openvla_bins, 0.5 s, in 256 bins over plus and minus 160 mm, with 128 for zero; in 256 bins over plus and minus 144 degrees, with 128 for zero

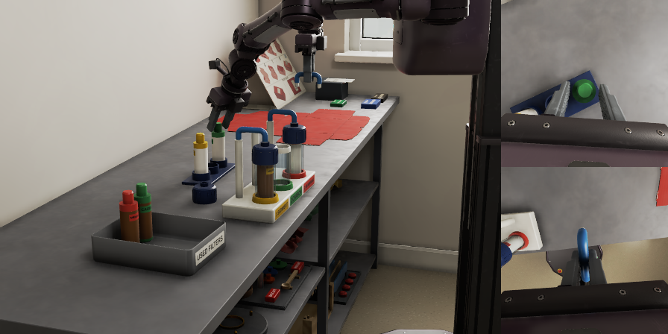R 159 -245 2082, 0 96 27, 36 -26 90, 11. L -88 -116 2097, -32 73 60, 75 -19 63, 42. Base. Camera 582, -1 -96 -27

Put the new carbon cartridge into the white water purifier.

128 128 128 128 128 128 0 128 128 128 128 128 128 37 128 128 128
